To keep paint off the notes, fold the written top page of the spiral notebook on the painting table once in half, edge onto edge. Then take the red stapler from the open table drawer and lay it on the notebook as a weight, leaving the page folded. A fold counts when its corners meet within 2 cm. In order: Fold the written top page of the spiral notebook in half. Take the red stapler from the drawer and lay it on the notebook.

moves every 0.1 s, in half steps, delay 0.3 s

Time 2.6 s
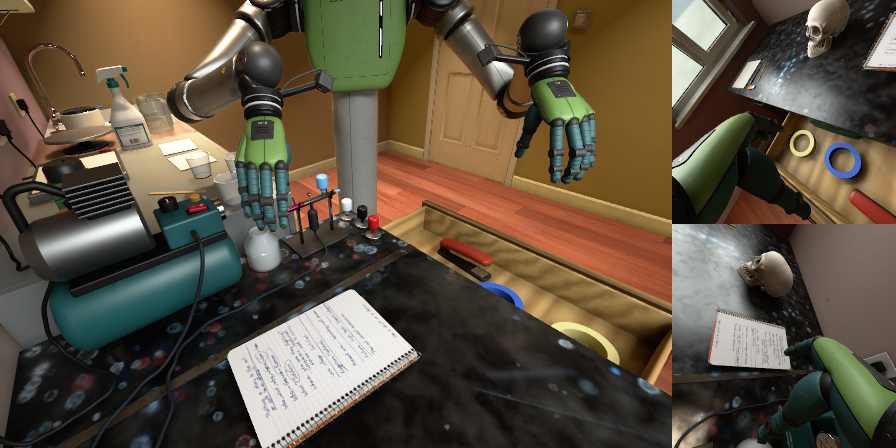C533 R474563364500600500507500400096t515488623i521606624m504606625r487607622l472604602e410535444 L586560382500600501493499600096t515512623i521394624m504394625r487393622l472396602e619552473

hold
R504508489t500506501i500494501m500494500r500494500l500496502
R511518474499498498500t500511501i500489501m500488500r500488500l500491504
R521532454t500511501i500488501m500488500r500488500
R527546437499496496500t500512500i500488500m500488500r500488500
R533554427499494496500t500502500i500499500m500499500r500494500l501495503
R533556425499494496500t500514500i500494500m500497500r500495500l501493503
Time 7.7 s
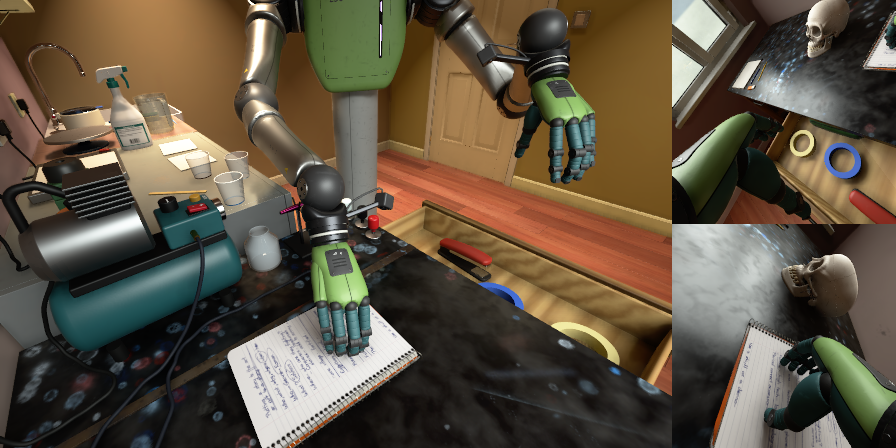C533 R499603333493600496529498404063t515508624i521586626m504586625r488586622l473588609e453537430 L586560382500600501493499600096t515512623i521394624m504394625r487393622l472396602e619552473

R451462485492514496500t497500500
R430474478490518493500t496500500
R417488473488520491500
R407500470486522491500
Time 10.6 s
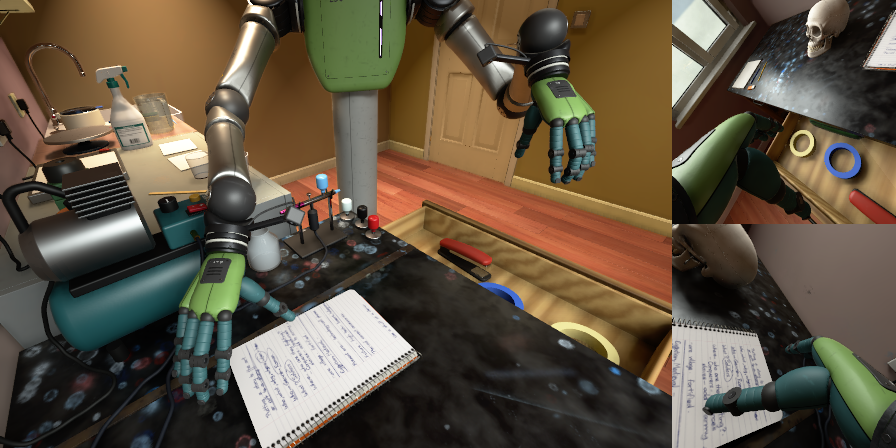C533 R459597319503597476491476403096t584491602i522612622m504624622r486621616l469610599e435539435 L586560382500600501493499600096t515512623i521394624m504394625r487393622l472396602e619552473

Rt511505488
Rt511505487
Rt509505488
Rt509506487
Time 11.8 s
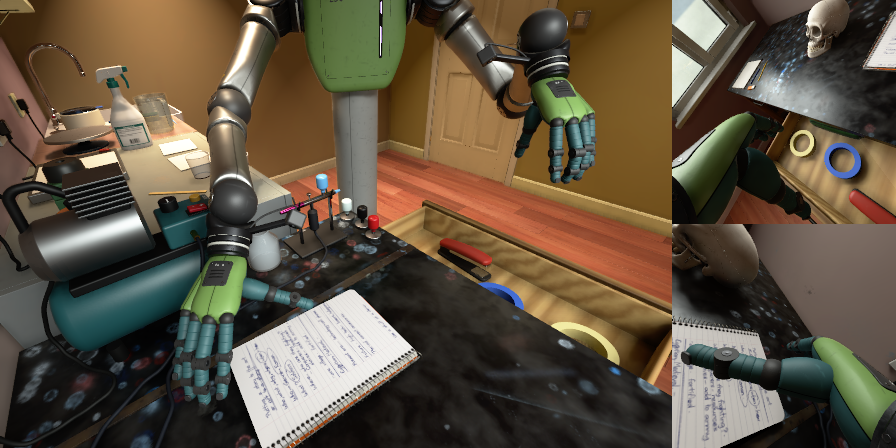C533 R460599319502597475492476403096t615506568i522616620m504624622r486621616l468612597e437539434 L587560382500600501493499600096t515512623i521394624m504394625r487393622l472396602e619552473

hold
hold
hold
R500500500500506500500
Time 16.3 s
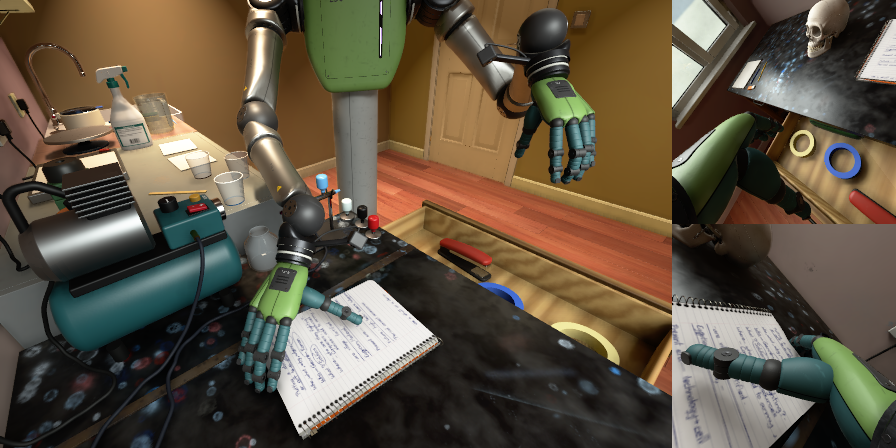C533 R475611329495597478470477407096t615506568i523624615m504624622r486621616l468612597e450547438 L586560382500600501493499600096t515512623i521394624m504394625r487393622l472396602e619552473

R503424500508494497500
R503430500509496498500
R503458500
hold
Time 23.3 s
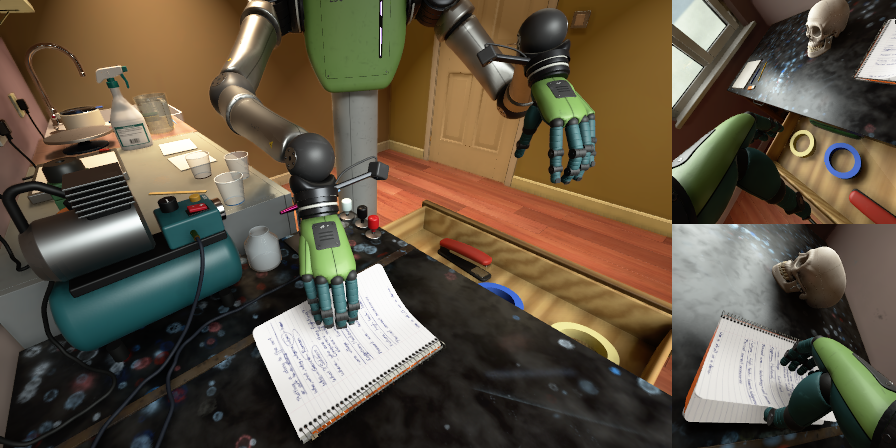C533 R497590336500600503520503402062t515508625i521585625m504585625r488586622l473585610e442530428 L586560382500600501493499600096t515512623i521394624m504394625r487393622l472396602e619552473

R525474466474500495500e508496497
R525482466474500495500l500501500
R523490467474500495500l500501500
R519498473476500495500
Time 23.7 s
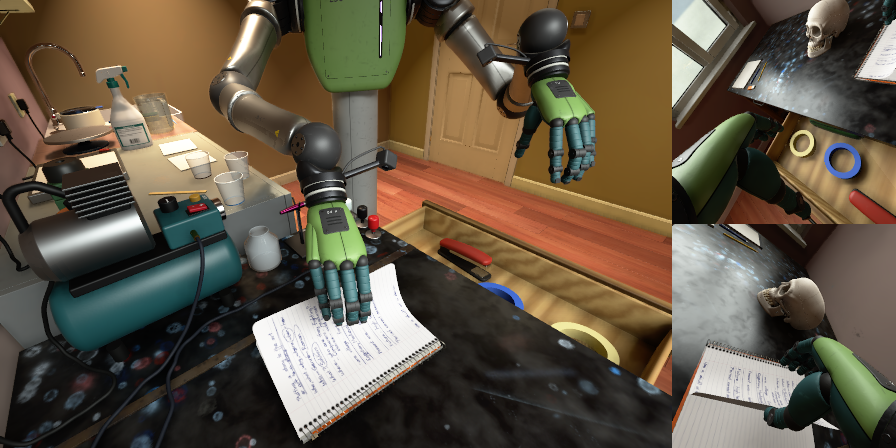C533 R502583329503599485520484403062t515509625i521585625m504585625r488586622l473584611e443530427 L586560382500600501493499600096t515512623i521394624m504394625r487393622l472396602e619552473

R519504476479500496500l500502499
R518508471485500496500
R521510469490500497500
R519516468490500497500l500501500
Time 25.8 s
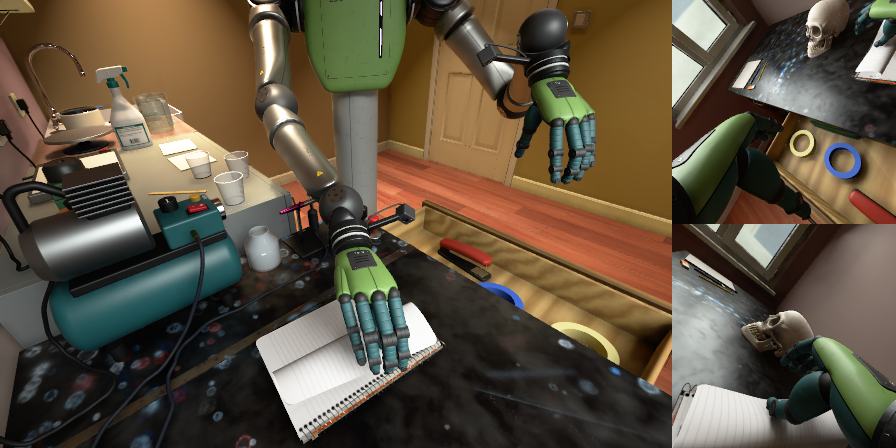C533 R511592315510586449517448416041t518530625i521585625m504585625r488586622l473584611e464538431 L586560382500600501493499600096t515512623i521394624m504394625r487393622l472396602e619552473

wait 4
R500506507
R500512513499500498500
R498518514497500500500
R498522511497500500500
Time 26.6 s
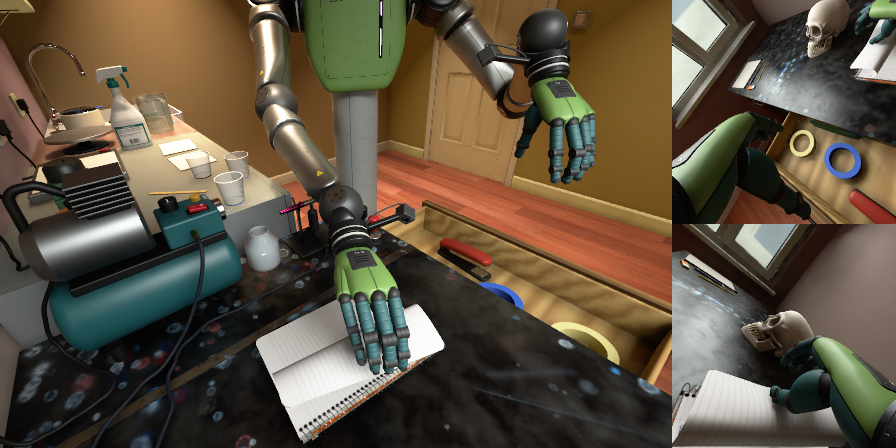C533 R511592315510586449517448416035t518536625i521585625m504585625r488586622l473584611e464538432 L586560382500600501493499600096t515512623i521394624m504394625r487393622l472396602e619552473

R499514506
hold
hold
hold
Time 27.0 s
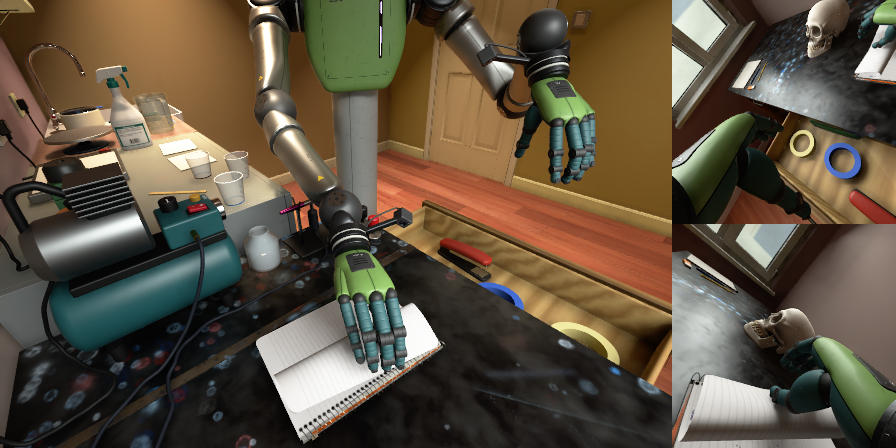C533 R511596317511585448517447417035t518536625i521585625m504585625r488586622l473584611e463542434 L586560382500600501493499600096t515512623i521394624m504394625r487393622l472396602e619552473

hold
R500508500497500500500
R500518500e516496498
R501522502e519492496
R502516499e520490497
R503516500e522492499
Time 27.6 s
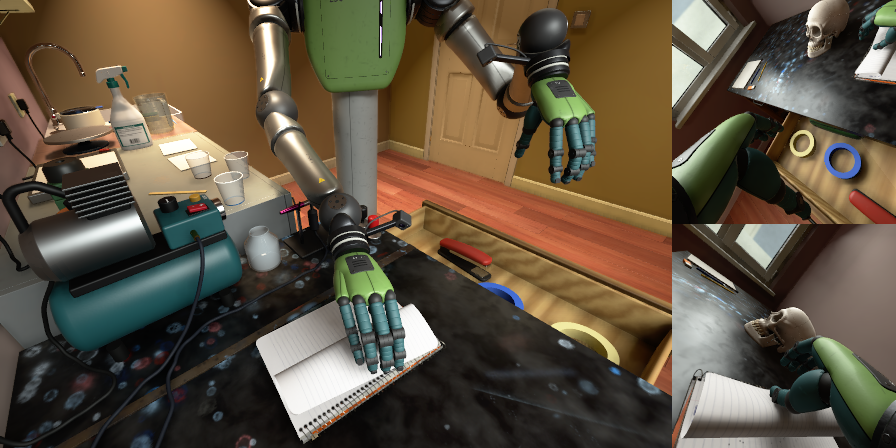C533 R511598318511584447517446418035t518536625i521585625m504585625r488586622l473584611e465542434 L586560382500600501493499600096t515512623i521394624m504394625r487393622l472396602e619552473

R500512500e518492497
hold
Rt499499500
Rt498500499
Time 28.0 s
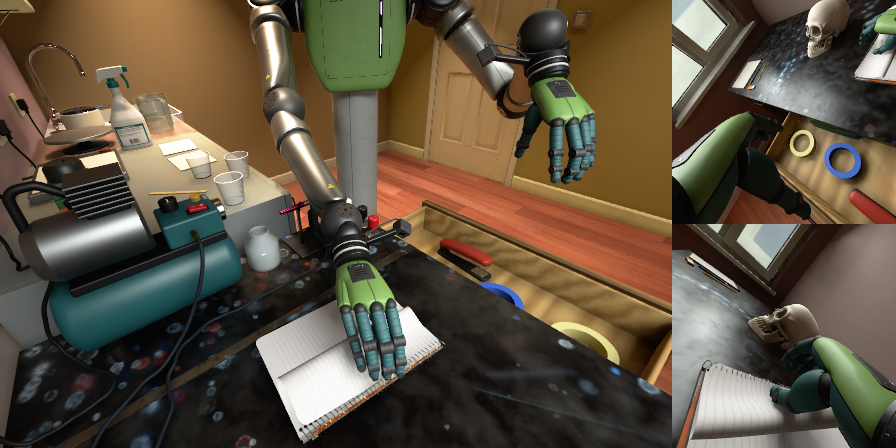C533 R511601317511584447517446418034t518537625i521585625m504585625r488586622l473584611e469540433 L586560382500600501493499600096t515512623i521394624m504394625r487393622l472396602e619552473

Rt498501498
Rt499499500
Rt501498501
Rt501498502
hold
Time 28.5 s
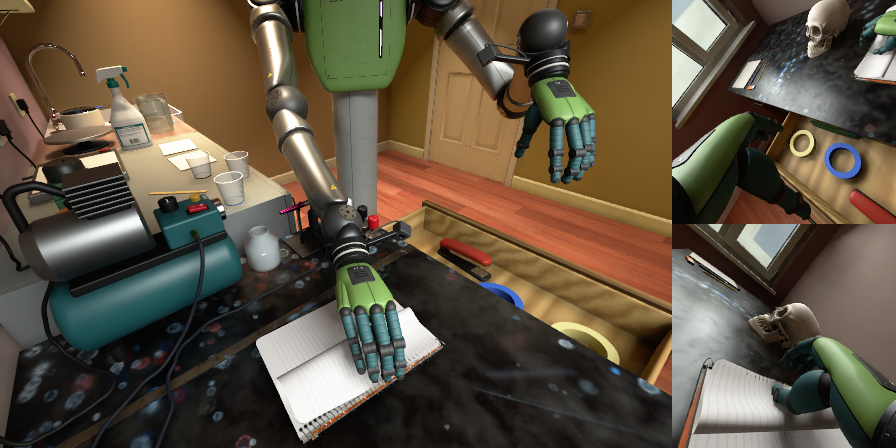C533 R511602317511584447517446418032t517539623i521585625m504585625r488586622l473584611e469540433 L586560382500600501493499600096t515512623i521394624m504394625r487393622l472396602e619552473

R500500500t500497501
R498488501t500498500
R497474502t500499499
R490460507503500500500t500499500
R489452516508500501500
R483452528511500502500t501499501e410488493
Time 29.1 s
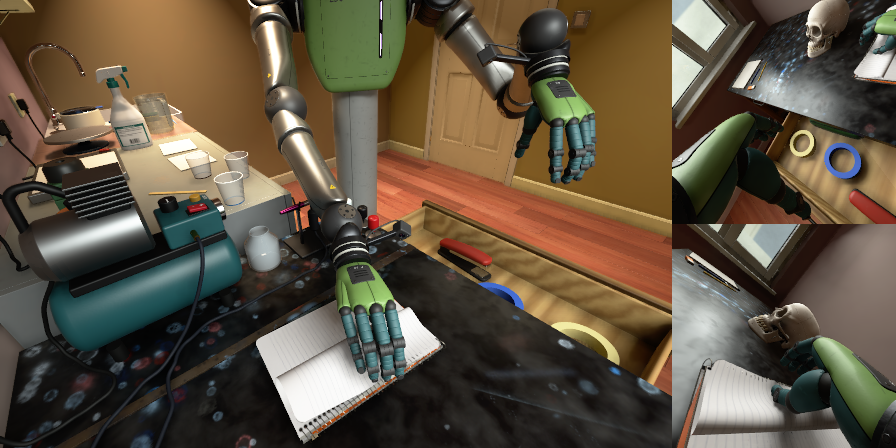C533 R511600318511584447517446418034t517537624i521585625m504585625r488586622l473584611e465541434 L586560382500600501493499600096t515512623i521394624m504394625r487393622l472396602e619552473

R477456540514500502500
R471464547515498504500
R469464549515498504500
R471460542514500502500
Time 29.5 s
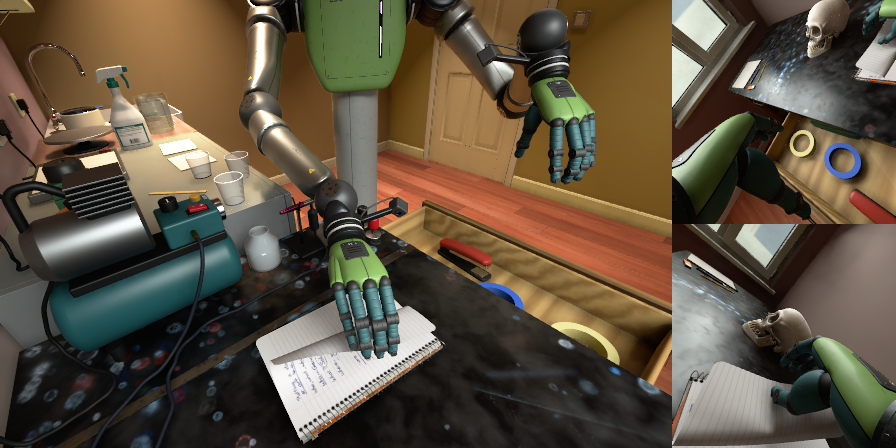C533 R508590322510587452517451415034t518536624i521585625m504585625r488586622l473584611e446540433 L586560382500600501493499600096t515512623i521394624m504394625r487393622l472396602e619552473

R482454529510500500500
R491454514507500500500
R495460506
R498472501
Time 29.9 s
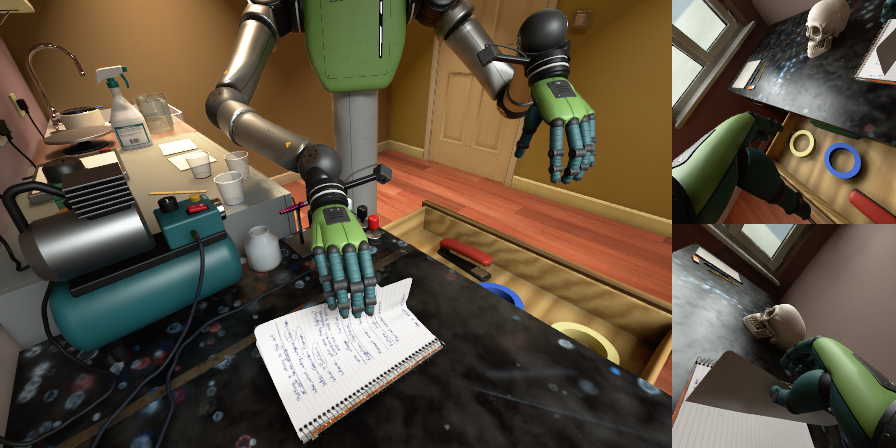C533 R501582332508592461519460410034t518536625i521585625m504585625r488586622l473584611e432537434 L586560382500600501493499600096t515512623i521394624m504394625r487393622l472396602e619552473

hold
hold
hold
R500500500
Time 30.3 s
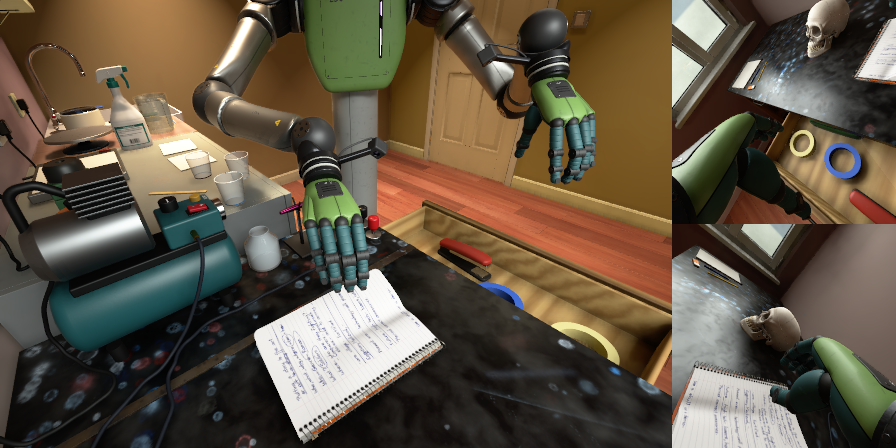C533 R501575334508593463519462409034t518536625i521585625m504585625r488586622l473584611e430534433 L586560382500600501493499600096t515512623i521394624m504394625r487393622l472396602e619552473

hold
hold
hold
hold
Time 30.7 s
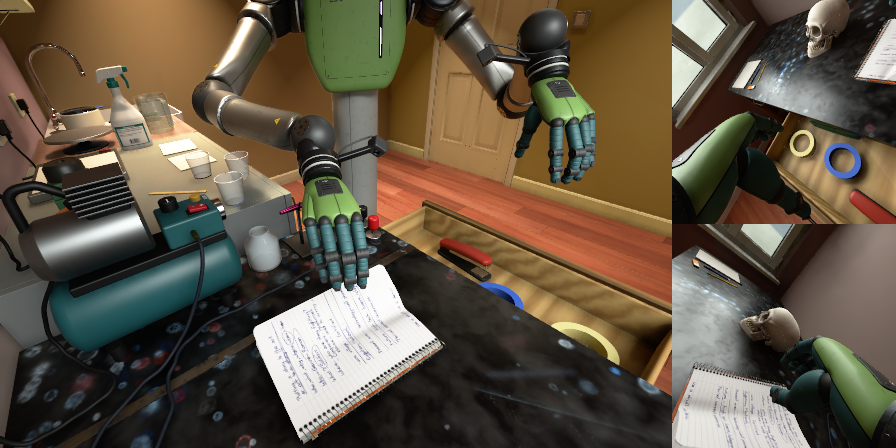C533 R501575334508593463519462409034t518536625i521585625m504585625r488586622l473584611e430534433 L586560382500600501493499600096t515512623i521394624m504394625r487393622l472396602e619552473

hold
hold
R489504508503500500500
R476510518506500501500
R463516528508500501500
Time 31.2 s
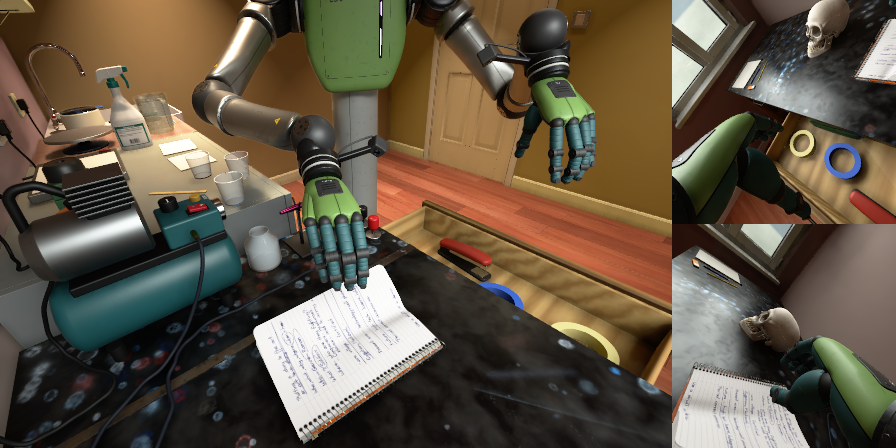C533 R501575334508593463519462409034t518536625i521585625m504585625r488586622l473584611e430534433 L586560382500600501493499600096t515512623i521394624m504394625r487393622l472396602e619552473

R457522535510500503500e455494517
R457532535510500503500
R460540530510500503500
R468550524508500501500
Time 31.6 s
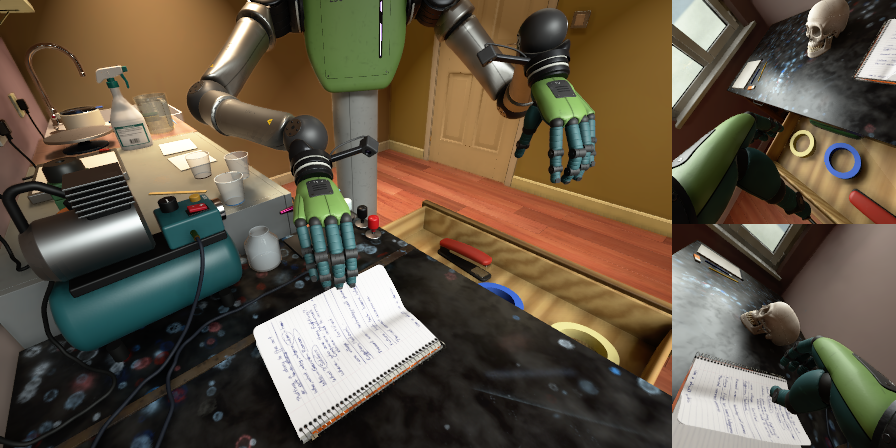C533 R495577339507594467519467408034t518536625i521585625m504585625r488586622l473584611e422534436 L586560382500600501493499600096t515512623i521394624m504394625r487393622l472396602e619552473

R473556518506500501500
R486560508
R498554497
R508540487
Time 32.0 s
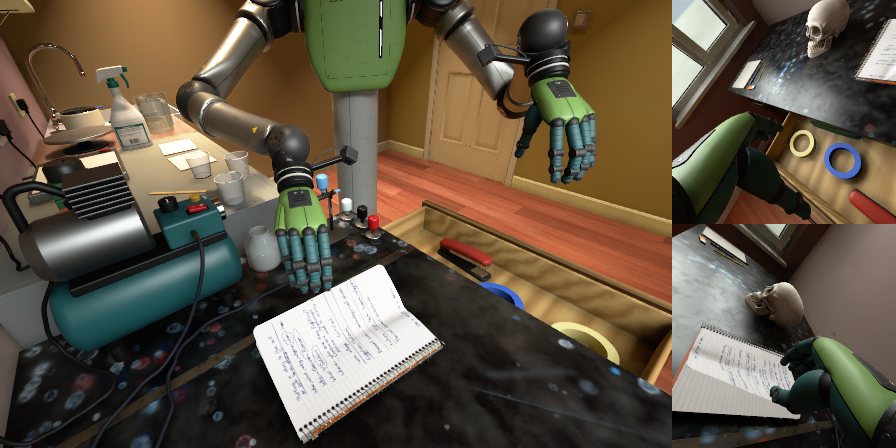C533 R486587345506596473519473406034t518536625i521585625m504585625r488586622l473584611e417536441 L586560382500600501493499600096t515512623i521394624m504394625r487393622l472396602e619552473

R513524480
R514510479
R511498482
R510484483
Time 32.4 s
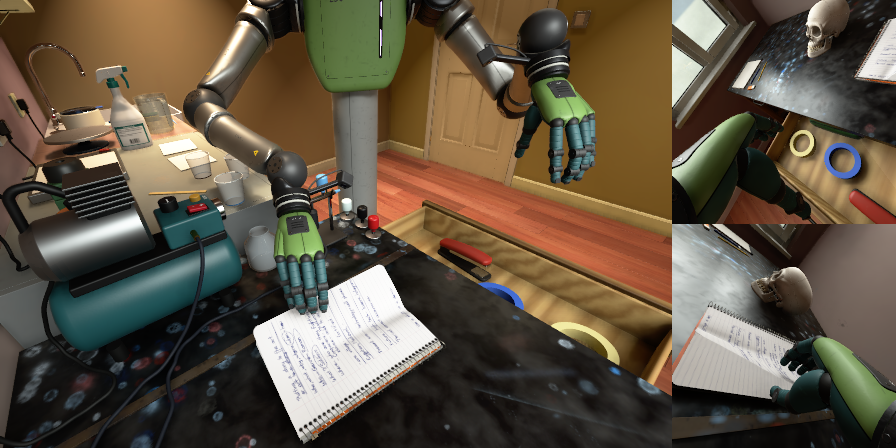C533 R487598343506596474519473406034t518536625i521585625m504585625r488586622l473584611e422540440 L586560382500600501493499600096t515512623i521394624m504394625r487393622l472396602e619552473

R511472482
R513466478e510476477
R516466475
R520470470
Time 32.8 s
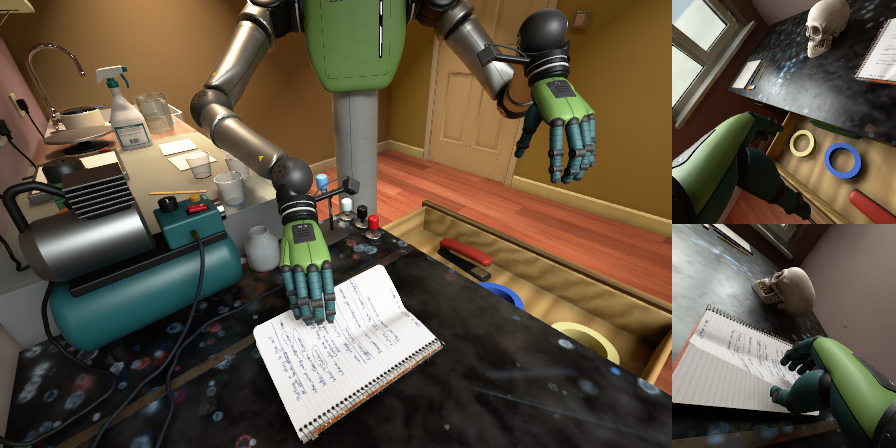C533 R489595339506596474519473406034t518536625i521585625m504585625r488586622l473584611e425538438 L586560382500600501493499600096t515512623i521394624m504394625r487393622l472396602e619552473

R522476466497500500500
R524484462492500499500
R524490459488500497500
R525498461485500496500
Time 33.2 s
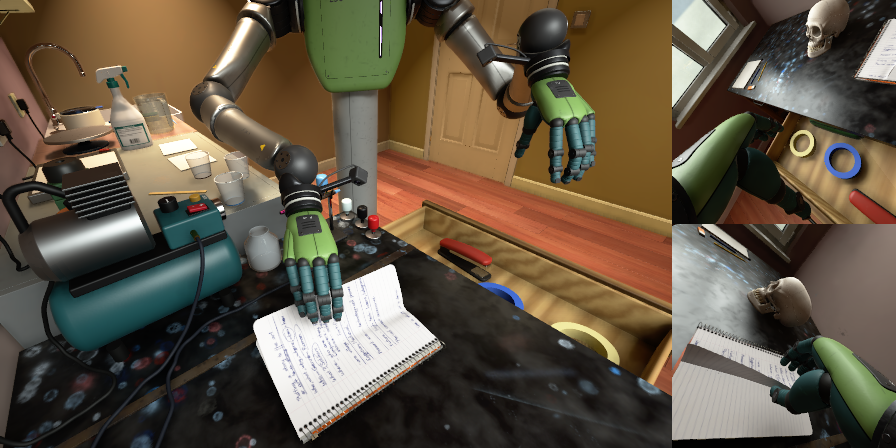C533 R493589334506596474519473406034t518536625i521585625m504585625r488586622l473584611e430534433 L586560382500600501493499600096t515512623i521394624m504394625r487393622l472396602e619552473

R524504462482500496500
R525512466480500497500
R521516469480500497500
R518524474482500496500
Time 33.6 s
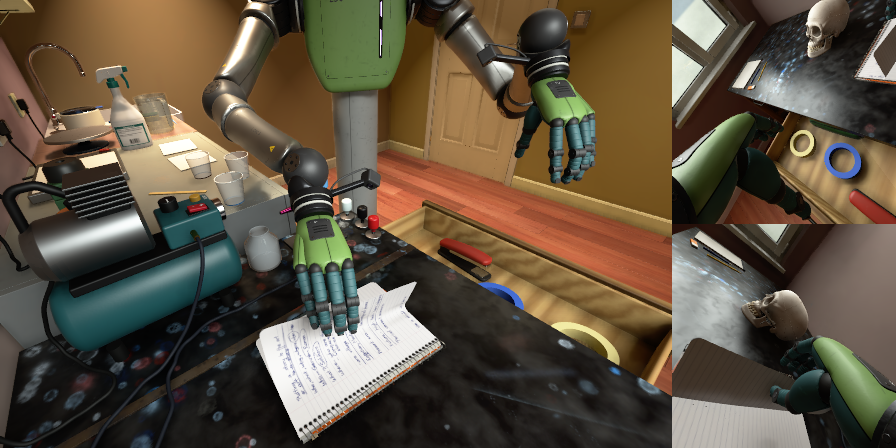C533 R498587325508593465519464409034t518536625i521585625m504585625r488586622l473584611e440535431 L586560382500600501493499600096t515512623i521394624m504394625r487393622l472396602e619552473

R512530483485500496500
R508530491488500497500
R503530498492500499500
R500520500494500499500
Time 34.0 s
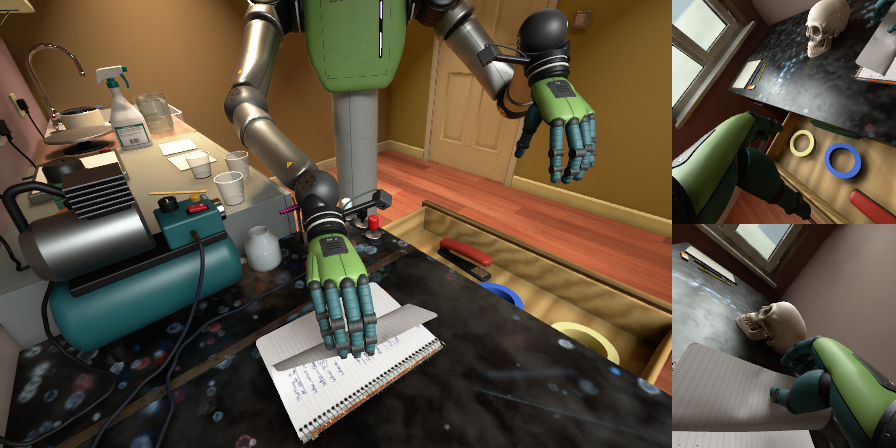C533 R502591318510588453518452414034t518536625i521585625m504585625r488586622l473584611e451540432 L586560382500600501493499600096t515512623i521394624m504394625r487393622l472396602e619552473

R500508500
hold
hold
hold
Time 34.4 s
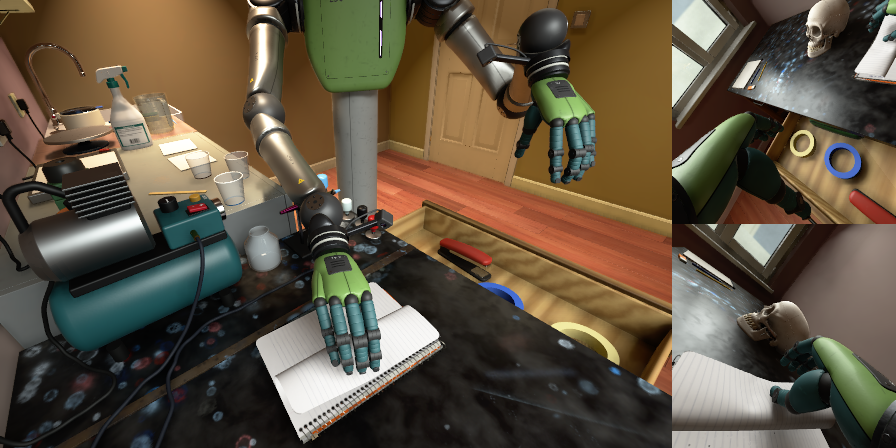C533 R503596317511585448517447417034t518536625i521585625m504585625r488586622l473584611e456543434 L586560382500600501493499600096t515512623i521394624m504394625r487393622l472396602e619552473

R498508501
R498518501
R500522503
R500520503
R498518501
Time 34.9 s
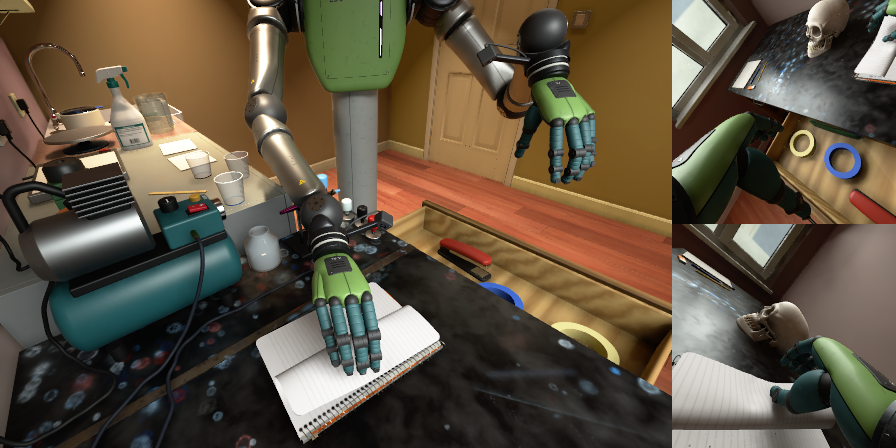C533 R503597317511585448517447417034t518536625i521585625m504585625r488586622l473584611e458543435 L586560382500600501493499600096t515512623i521394624m504394625r487393622l472396602e619552473

R503514500
hold
R498504501t499499500
Rt499499500
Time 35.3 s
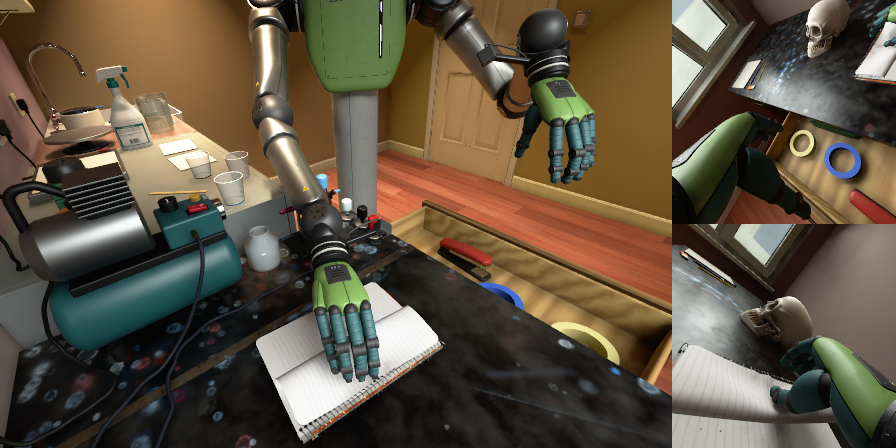C533 R503601317511585448517447417034t518537624i521585625m504585625r488586622l473584611e462544435 L586560382500600501493499600096t515512623i521394624m504394625r487393622l472396602e619552473

Rt499500499
Rt499500498
Rt499500499
Rt500497501
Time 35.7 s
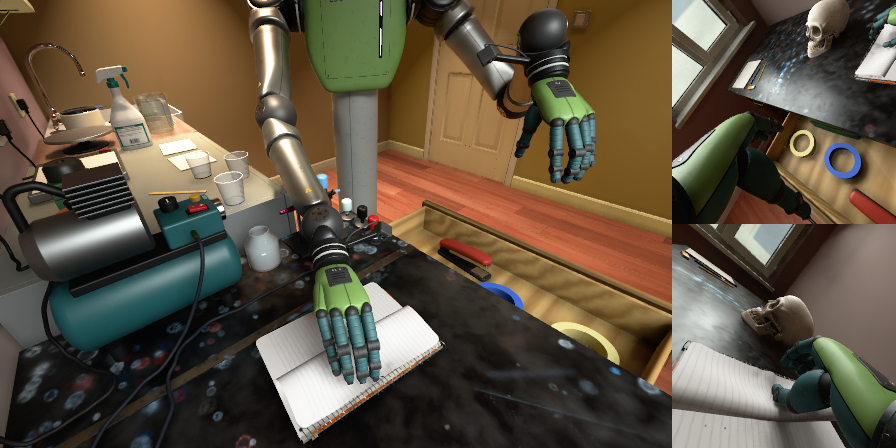C533 R503602317511585448517447417031t518539623i521585625m504585625r488586622l473584611e462544436 L586560382500600501493499600096t515512623i521394624m504394625r487393622l472396602e619552473

Rt501497502
R502494499
R500482497t500497502
R499468498503500500500
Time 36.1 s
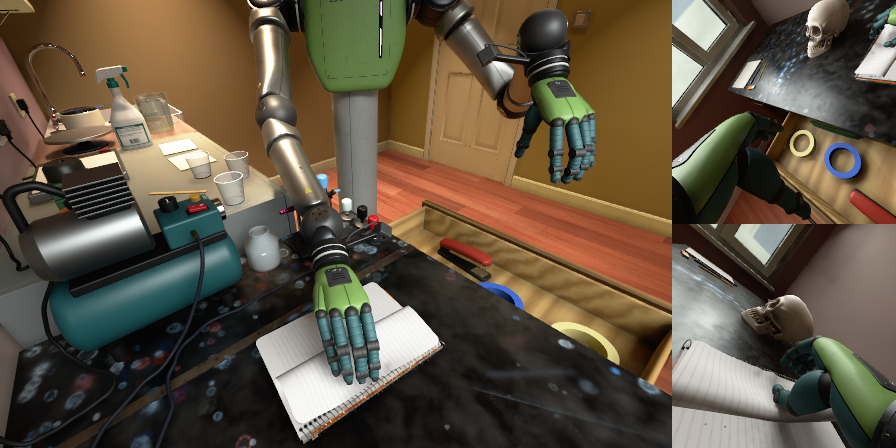C533 R503602317511585448517447417032t517538623i521585625m504585625r488586622l473584611e462544436 L586560382500600501493499600096t515512623i521394624m504394625r487393622l472396602e619552473

R494456505507502502500t500499501
R490450513510500503500e425476484
R482454526514500502500t501501500
R476460538520500503500
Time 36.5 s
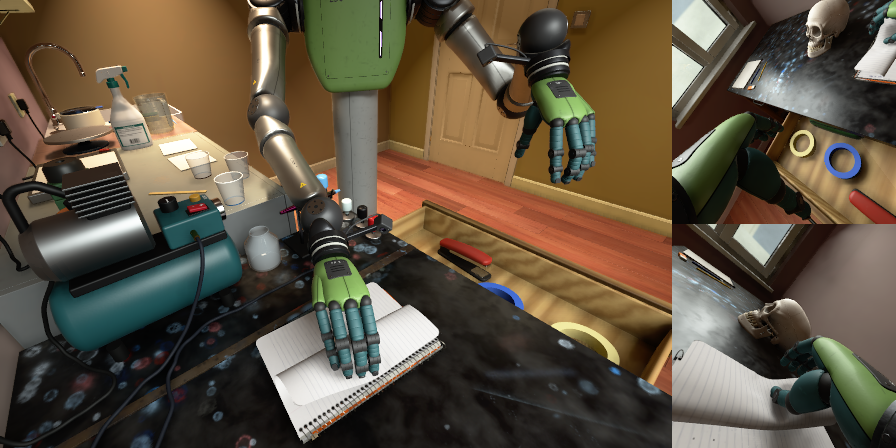C533 R502596318510586449517448416035t518536625i521585625m504585625r488586622l473584611e454543434 L586560382500600501493499600096t515512623i521394624m504394625r487393622l472396602e619552473

R475464544520500503500
R474462542517500502500
R480458530514500502500
R486452518510498503500
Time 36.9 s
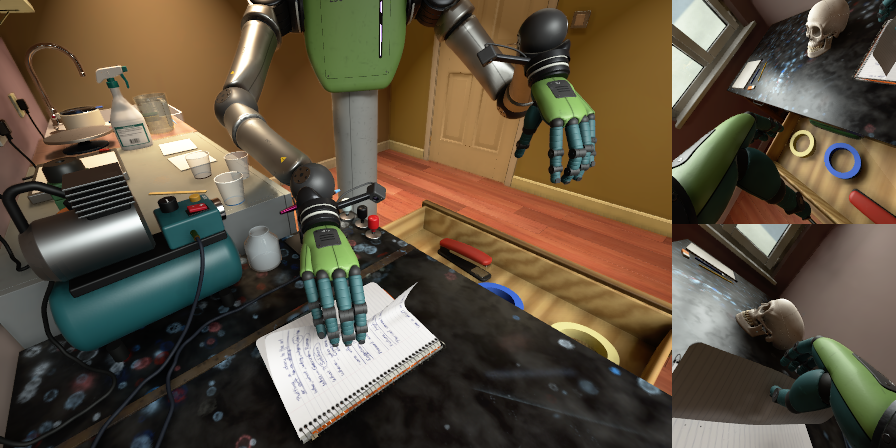C533 R498587326508591460518459410034t518536625i521585625m504585625r488586622l473584611e437537433 L586560382500600501493499600096t515512623i521394624m504394625r487393622l472396602e619552473

R493456508506498501500
R497464502
R500480500e495484494
hold
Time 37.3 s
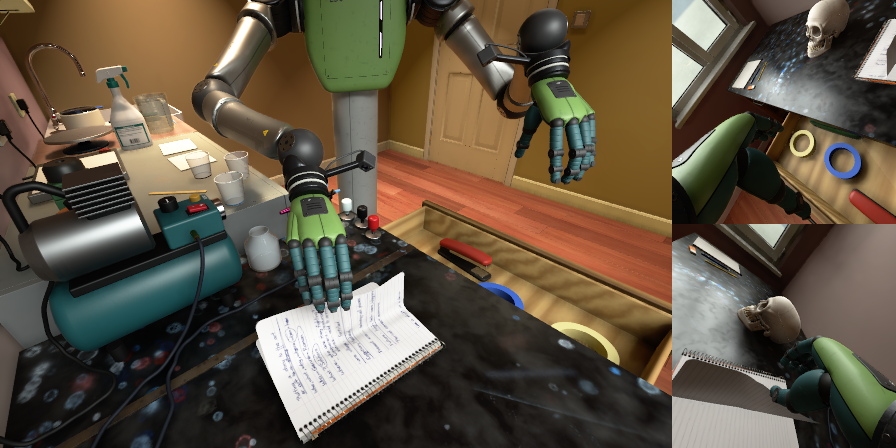C533 R495578331507594467519466408034t518536625i521585625m504585625r488586622l473584611e429532432 L586560382500600501493499600096t515512623i521394624m504394625r487393622l472396602e619552473

hold
hold
R498482507 L498510507501506504500t500498501i500502501m500503500r500503500l500502501
R494460515 L494520512502514509500t500492501i500508501m500508500r500509500l500506503
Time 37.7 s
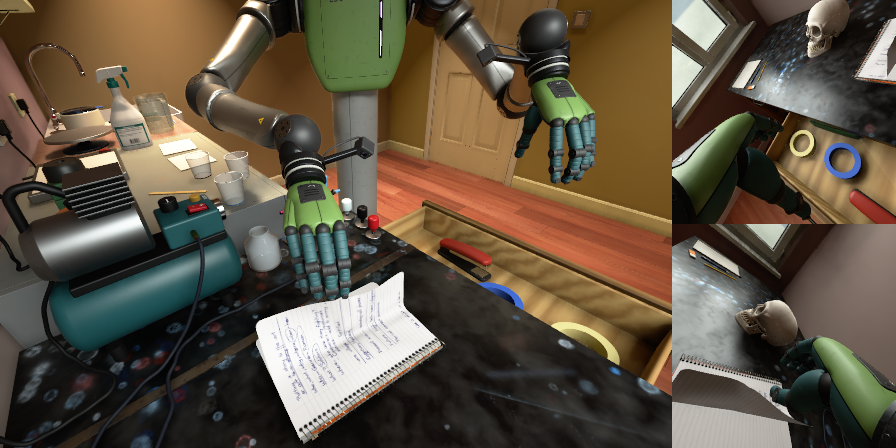C533 R494575331507594467519467408034t518536625i521585625m504585625r488586622l473584611e428530432 L586560382500600501493499600096t515512623i521394624m504394625r487393622l472396602e619552473

R485436524 L493532518502522513500t500489501i500511501m500512500r500512500l500508504
R481422532503502500500 L490540523504530515500t500488500i500512500m500512500r500512500
R470420540 L489544526503532518500t500497500i500501500m500501500r500505500l501505502
R463428548503504500500e442468516 L489544526503532518500t500487501i500506501m500503500r500506500l501506503
